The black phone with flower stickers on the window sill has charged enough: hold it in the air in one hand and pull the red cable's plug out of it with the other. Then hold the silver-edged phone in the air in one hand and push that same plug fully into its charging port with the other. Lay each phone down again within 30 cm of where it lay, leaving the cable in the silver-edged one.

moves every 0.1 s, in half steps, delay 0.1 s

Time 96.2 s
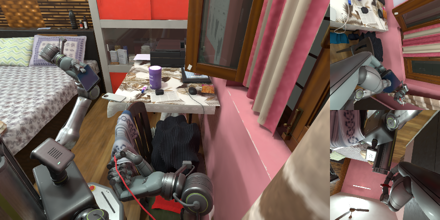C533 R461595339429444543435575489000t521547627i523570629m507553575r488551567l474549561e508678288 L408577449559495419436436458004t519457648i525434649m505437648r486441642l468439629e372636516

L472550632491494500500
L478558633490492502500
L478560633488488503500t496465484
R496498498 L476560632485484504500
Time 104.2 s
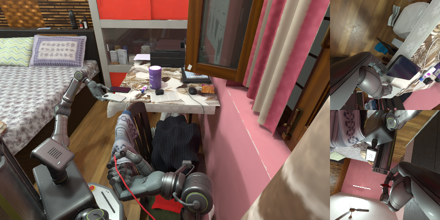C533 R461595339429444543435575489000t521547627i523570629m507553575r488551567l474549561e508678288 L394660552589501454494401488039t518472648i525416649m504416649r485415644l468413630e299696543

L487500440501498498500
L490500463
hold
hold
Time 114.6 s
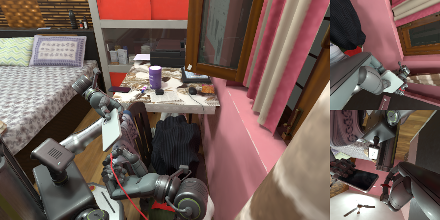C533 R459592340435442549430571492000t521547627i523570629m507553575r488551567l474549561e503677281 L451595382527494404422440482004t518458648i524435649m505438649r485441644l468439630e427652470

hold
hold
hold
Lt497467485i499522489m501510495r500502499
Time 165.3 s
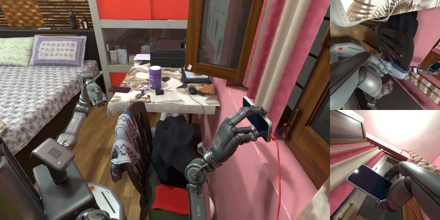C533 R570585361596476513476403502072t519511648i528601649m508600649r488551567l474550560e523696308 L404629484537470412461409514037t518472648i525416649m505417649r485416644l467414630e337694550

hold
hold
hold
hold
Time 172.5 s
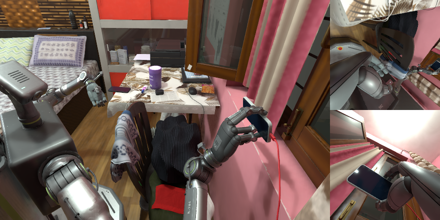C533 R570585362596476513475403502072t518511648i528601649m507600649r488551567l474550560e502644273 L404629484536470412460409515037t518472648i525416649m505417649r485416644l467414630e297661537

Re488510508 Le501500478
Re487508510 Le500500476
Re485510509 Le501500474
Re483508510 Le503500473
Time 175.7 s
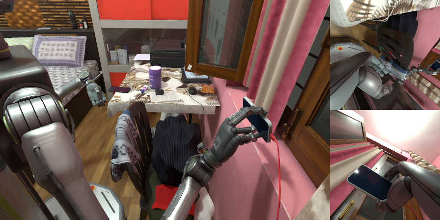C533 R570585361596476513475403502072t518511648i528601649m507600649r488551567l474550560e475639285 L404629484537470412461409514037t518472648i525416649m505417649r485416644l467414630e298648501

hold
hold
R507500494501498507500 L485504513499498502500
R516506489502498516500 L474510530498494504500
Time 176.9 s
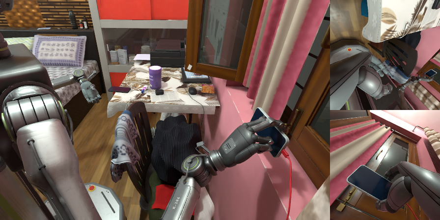C533 R578593354598514515514401500072t518511648i528601649m507600649r488551567l474550560e478624272 L389635504549471418466407512037t518472648i525416649m505417649r485416644l467414630e280631507

R508508482496504549500 L448536586497476512500
R508508486496506549500 L455542587499472513500
R507504490493506550500 L460544585499470513500
R505502494493506550500 L464544585501466513500
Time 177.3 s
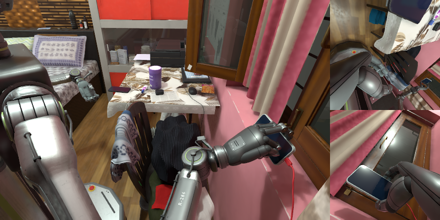C533 R580597350591539513539408501072t518511648i528601649m507600649r488551567l474550560e483608265 L382640519560474424470405510037t518472648i525416649m505417649r485416644l467414630e273623508

R504498495493506550500 L468544582501466513500
R503498497494506548500 L470542583502464514500
R504496495494508548500 L471540584502464514500
R503498493494508548500 L475540585503464512500
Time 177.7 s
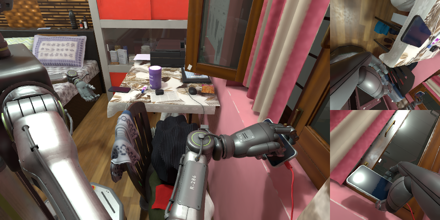C533 R581599349578562508562422502072t518511648i528601649m507600649r488551567l474550560e490591264 L377648533574479437476403504037t518472648i525416649m505417649r485416644l467414630e269619508

R503498488493508550500 L479536587503464512500
R504498486493506550500 L482532589504464511500
R504500480494506548500 L488526591505464509500
R506502476496506549500 L493522593506464507500
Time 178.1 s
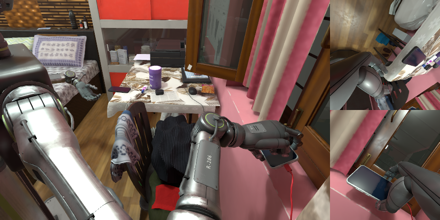C533 R581600348559581503581441501072t518511648i528601649m507600649r488551567l474550560e495577265 L375655548587485452482402498037t518472648i525416649m505417649r485416644l467414630e268618508

R509508469499504548500 L501518597505464504500
R514512464500504548500 L509514594505464504500
R521520453503504547500 L513506583504468502500
R527528440506506546500 L521502566504474500500
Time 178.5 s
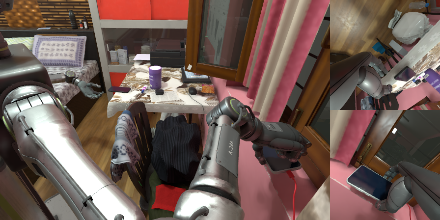C533 R582603343535594500594465499072t518511648i528601649m507600649r488551567l474550560e497566266 L375658564595489469486401493037t518472648i525416649m505417649r485416644l467414630e270618510

R533540425507506543500 L531500538503482499500
R535546417505506537500 L541502516
R531544420505506528500 L544502500
R525538434504504520500 L540502494
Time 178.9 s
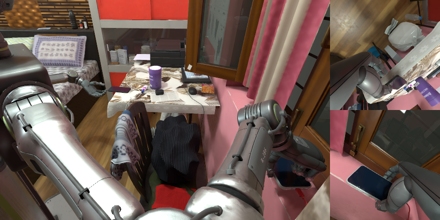C533 R586609333511599503599489496072t518511648i528601649m507600649r488551567l474550560e497562266 L380659573597490480487401489037t518472648i525416649m505417649r485416644l467414630e274621511

R513524456501504512500 L527502494
R504510476500502504500
R500500491 L503500499
hold
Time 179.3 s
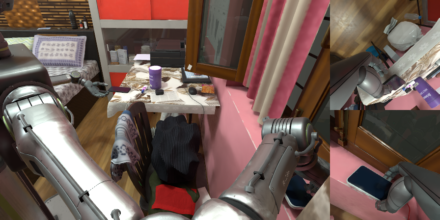C533 R588615325502600504600499493072t518511648i528601649m507600649r488551567l474550560e497563265 L385659572598490481487401489037t518472648i525416649m505417649r485416644l467414630e277624511

hold
hold
hold
hold
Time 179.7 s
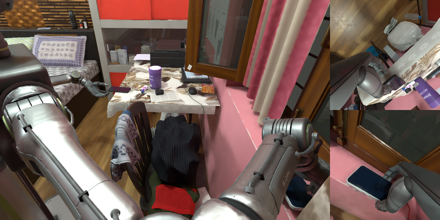C533 R589615324502600504600498493072t518511648i528601649m507600649r488551567l474550560e497563265 L385660572598490481488401489037t518472648i525416649m505417649r485416644l467414630e277624511

R496494498 L499500497
hold
hold
hold
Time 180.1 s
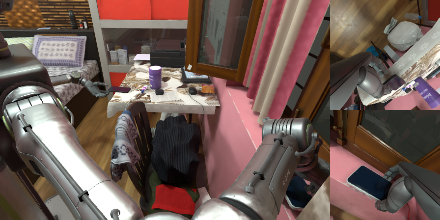C533 R589615324502600504600498493072t518511648i528601649m507600649r488551567l474550560e496562265 L386660572598490481488401489037t518472648i525416649m505417649r485416644l467414630e277624511

hold
R501512494502500496500 L512498497t500497500i500502500m500501500r500501500l500501500
R502528490503498493500 L529498493t500495500i500506500m500505500r500504500l500505500
R504536486503498493500 L546498490t500497500i500501500m500501500r500505500
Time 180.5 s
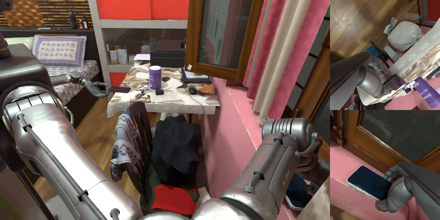C533 R589615324503600504600498493072t518511648i528601649m507600649r488551567l474550560e496562265 L386660572598490481488401489037t518471648i525417649m505417649r485416644l467414630e278624511

R503530488503498493500 L551498488t500491498i500504499m500502499
R501520492 L551498490t500499500i500502500m500501500r500500501
R498512495502500496500 L543498491t500496499i500503499r500501500
R497508497 L534498493t501493498i500505499m500502500
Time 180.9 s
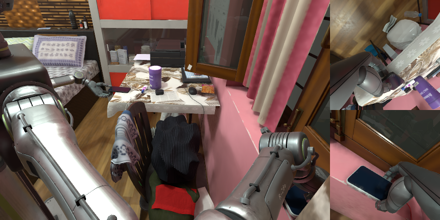C533 R590621323506600506600494494072t518511648i528601649m507600649r488551567l474550560e495564264 L394660570598490481488401489026t518464647i525421649m505420648r485421645l467418630e282628511

L524498495t500502500i501500500m500501500
R498502499 L513500495i500499501m500501500
hold
L503498499
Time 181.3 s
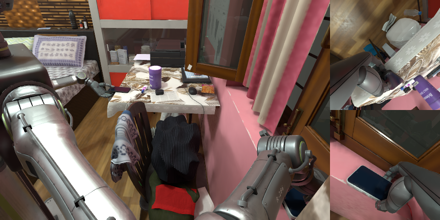C533 R590622322507600506600493494072t518511648i528601649m507600649r488551567l474550560e494565263 L398660569598490481487401489024t518464647i525423649m505421649r485421644l467418630e286631511

Rt502539493i498481498m500482497
hold
hold
R498502499t501520499i499490500m500491499 Lt500498500i500504500m500503500r500503500l501505500
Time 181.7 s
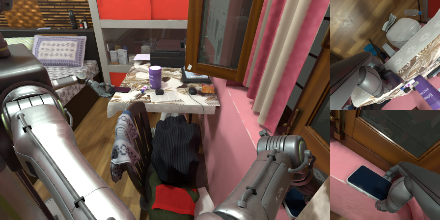C533 R590622322507600506600493494072t518511648i528601649m507600649r488551567l474550560e494565263 L399660569598490481488401489027t518466648i525422649m505422649r485421644l467418630e286631511

Rt501500500i501500500m500499500 Lt500496500i500505500m500505500r500504500l501506500
Rt500499500i500501500m500501500 Li500506500r500504500l500506500
Lt500497500i500506500m500505500r500504500l500506500
Rt500501500i500501500m500502500 Lt500497500i500506500m500505500r500504500l500506500
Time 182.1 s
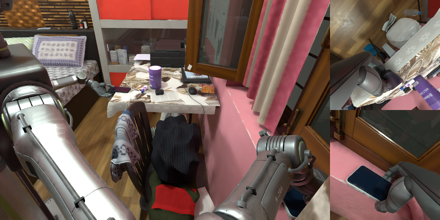C533 R590622322507600506600493494075t518508648i528601649m507600649r488551567l474550560e494565263 L399660569598490481488401489019t518463648i525427649m505426649r485425644l467424630e286631511

Rt500501500i500502500m500502501 Lt500497500i500506500m500505500r500504500l500506499
Rt500497500i500505500m500507501r500500501l500500501 Lt500497500m500505500r500505500l500506499
Rt500493500i500508500m500512501r500497503l500499502 Lt500497500i500501499m500505500r500505500l500506500
Rt499491499i500509500m500516500r500498507l501497506 Lt500496500m500505500r500505500
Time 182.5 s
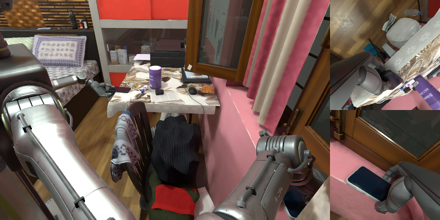C533 R590622322507600506600493494078t518507648i528604649m507601649r488551567l474550560e494565263 L399660569598490481488401489010t518460648i525432650m505432649r485430645l467431630e286631511

Rt500495500i500505500m500514500r500498506l502496506 Lt500499500m500505500r500505500l500503500
Rt500499500i500501500m501510500l501498506 Lt500494499i500506499m500502499r500506500
Rt500502500i500498500r500500502l500500504 Lt502481493i500513496m500505497
Rt500502500m501502500r500500502l500501503 Lt504468486i499519493m501508495
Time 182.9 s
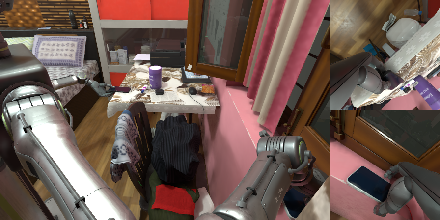C533 R590622322507600506600493494097t518499648i528612649m507617649r488548574l475546567e494565263 L399660569598490481488401489008t518459648i525432649m505435650r485437645l467436630e286631511

Rr500500502l500500502 Lt504465484i499520492m501509495r501505498
Rm500498500r500500502 Li498522491m501511495r501506497l500501500
Rm500497500r500500503l501500501 Ll500502500
Rm500496500
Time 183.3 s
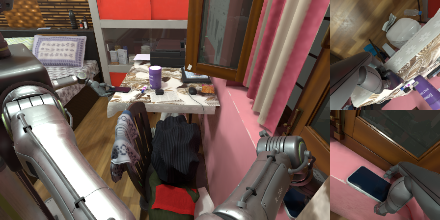C533 R590622322507600506600493494095t518501648i528610649m508619649r488548576l474547570e494565263 L399660569598490481488401489004t519456647i526433650m505435649r485438645l467437630e286631511

R496498498m500496500 Lt503466484r500504498
Rm499495500
Rm499495501
hold
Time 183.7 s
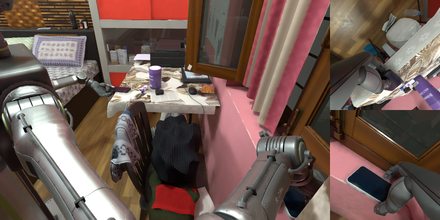C533 R590622322507600506600493494094t518501648i528610649m508616649r488548578l475547571e494565263 L399660569598490481488401489004t519457647i524433650m505436649r485439644l467438630e286631511

Rm500496501
R496498498
Rm500496500
hold
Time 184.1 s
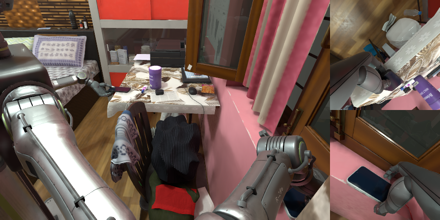C533 R590622322507600506600493494093t518501648i528610649m507614649r488548578l475547571e494565263 L399660569598490481488401489004t519456647i524433650m505436649r485439644l467438630e286631511

Rm500497500
R499498497
hold
hold
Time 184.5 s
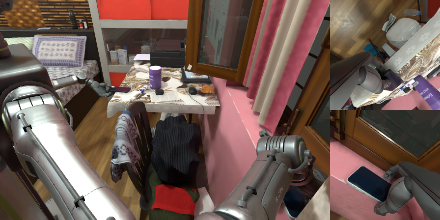C533 R590622322507600506600493494092t518501648i528610649m508612649r488548578l475547571e494565263 L399660569598490481488401489004t519456647i524433650m505436649r485439644l467438630e286631511

hold
R496488498t500499500i501501500m500501500 L499490497
R494476499t500497500i501504500m500504500 L499482497
R492454503 L498464499
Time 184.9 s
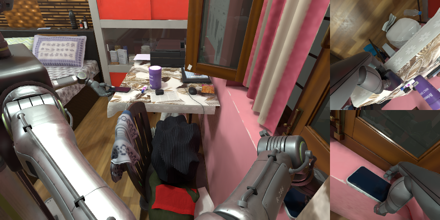C533 R590622322507600506600493494092t518501648i528610649m508611649r488548578l475547571e494565263 L399660569598490481488401489004t519456647i524433650m505436649r485439644l467438630e286631511

R489440506i500502500 L501452498501502498500
R485448515502498501500m499500500 L514450493504506495500t502466484r501503499
R481466522503498503500m500499500 L533452484511512490500
R478486534506496507500 L557452475518520484500
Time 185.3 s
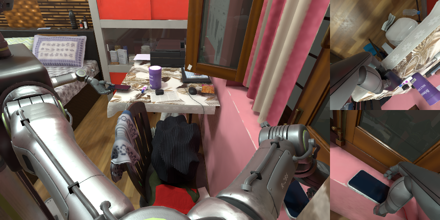C533 R589614323507600506600493494098t518498648i529614649m508615649r488548578l475547571e494555263 L399654568597490480487401489004t519456647i524433650m505436649r485439644l467438630e284628513

R476494544507496510500 L575446465527526479500
R471496551509496510500 L584440459530530476500
R467494553509496510500 L587436453534530473500
R467492553509494510500 L583436452534530473500
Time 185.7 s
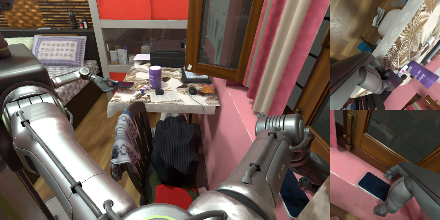C533 R585613330503600509600498496098t518498648i528613649m508614649r488548578l475547571e495558265 L410645563593484466476405479004t519456647i524433650m505436649r485439644l467438630e291630515

R467492555509494510500 L579436450534530473500
R467492553509492510500 L577434449535530472500
R467494553509492510500 L576434446535530472500
R467492553509492510500 L573434445535528472500t501467485i499523490m500511494
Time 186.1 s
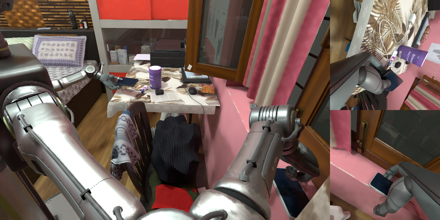C533 R580612339497599514600503499098t518498648i528613649m508614649r488548578l475547571e498563267 L422635554583479448458415468004t519456647i524433650m505436649r485439644l467438630e302635517

R465490554510492511500 L571436444535526472500
R466488553510492511500 L567436442535526470500
R466490553508492512500 L565438442535526470500
R466488553508492512500 L564440441535526470500
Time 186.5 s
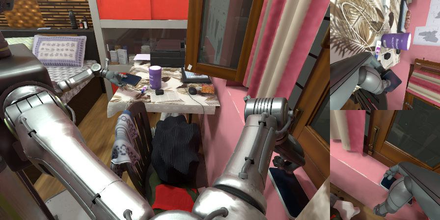C533 R575611348490598519600509504098t518498648i528613649m508614649r488548578l475547571e500568269 L434625545570479432440430460004t518456647i522433650m504436649r485440644l467438630e313638518

R466488553508492512500 L562440440535524470500
R466488553509492510500 L561442437534524469500
R464488552510490511500 L558444434534524469500
R464486552510490511500 L558446434533524466500
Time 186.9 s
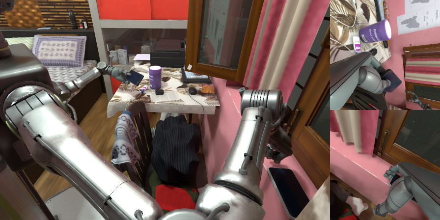C533 R570609357483596522598515508098t518498648i528613649m508614649r488548578l475547571e504574274 L443616534556483419424450458004t518456647i522433650m504436649r485440644l467438630e326640518

R464486552510490513500 L558448434533524466500
R464486552508490512500 L560452430533524466500
R464486552508490512500 L560456428533522466500
R464486552510490513500 L565462424533522466500
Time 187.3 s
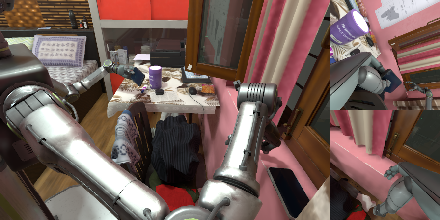C533 R565608366476593526597521515098t518498648i528613649m508614649r488548578l475547571e507578278 L452609523542489410412472462004t518456647i522433650m504436649r485440644l467438630e340641517

R464484552510490513500 L569466419532522464500
R464484552511490514500 L580474413530522463500i502524489m501509495r500501500
R464484552511490516500 L591482405529522465500
R466484553511490516500 L601490401527520468500
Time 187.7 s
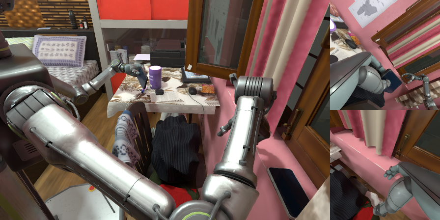C533 R559606374468590529594527521098t518498648i528613649m508614649r488548578l475547571e510583284 L463604510529499404404496471004t518456647i521433650m504436648r485440644l467438630e357643513

R466484553511490516500 L607494397526518470500t502467485i504525489
R466484553510492513500 L607492397526516472500
R466482553508494512500 L608488395525514474500
R466482553508494512500 L605482393526512472500t501467485i498521491r501505498
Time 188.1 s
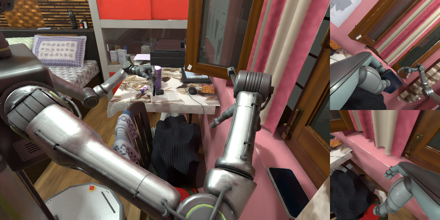C533 R554603383459585532590533528098t518498648i528613649m508614649r488548578l475547571e513587291 L479604493519509402403517483004t517456647i525434650m504436649r485438645l467438630e378642503

R465480554509494510500 L604474391527512473500
R465482554509494510500 L598466388531512470500
R465482554509494510500 L594458387534514469500t502467485i500522490
R466484553508492512500 L585452387534514467500
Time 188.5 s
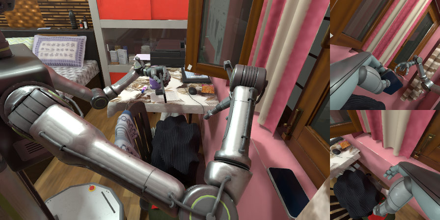C533 R549601392453581535587537532098t518498648i528613649m508614649r488548578l475547571e516592299 L496601476513521403406533494004t517456647i523433650m504436649r485438645l467438630e397637493

R466484553508492512500 L578450388536516468500
R466484553509492515500 L570450393536516468500i495519492r501506497
R463482554509492515500 L561450398536518468500
R463482554509492515500 L553452405537518466500
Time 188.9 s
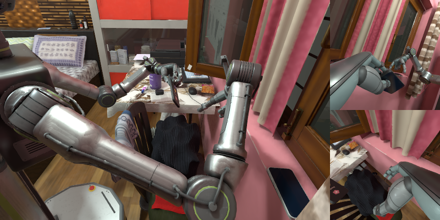C533 R544598400446576536583542537098t518498648i528613649m508614649r488548578l475547571e518596308 L509595458510537408414549511004t517457647i528435649m504436649r485437646l467438630e412627484

R462482551509492515500 L545454413534520467500t503467485i499522490r501505498
R462482551509492515500 L538460425534522467500i500524489
R463480549507492514500 L532466438534522469500
R467482544506492511500 L522476460531522474500i497521490
